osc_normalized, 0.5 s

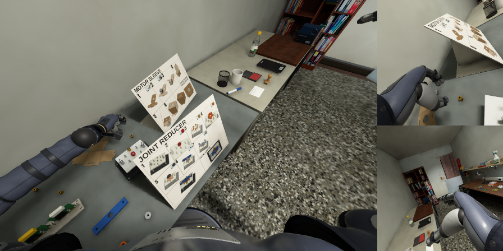R 470 -467 585, 91 -5 -40, 8 -95 31, 96, tips 15 -12 123, 21 106 124, 4 106 125, -13 107 122, -28 104 102. L 560 307 111, 32 -3 -95, -94 8 -32, 36, tips 15 -22 125, 24 -72 126, 7 -73 126, -10 -41 63, -22 -40 58. Base. Camera 125 -4 654, 62 -4 -79, -6 -100 0

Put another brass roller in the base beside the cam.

[0.000, 0.000, 0.000, 0.000, 0.000, 0.000, -1.00, 0.000, 0.000, 0.000, 0.000, 0.000, 0.000, 0.000, 0.000, 0.000, 0.000, 0.000, 0.000, 0.000, 0.000, 0.000, 0.634, 0.247, -0.125, 0.011, 0.203, 0.117, 0.26, 0.000, 0.000, 0.000, -0.006, 0.000, 0.000, 0.000, 0.000, 0.000, 0.000, 0.000, 0.015, 0.004, 0.002, 0.007, 0.000, 0.000, 0.000]
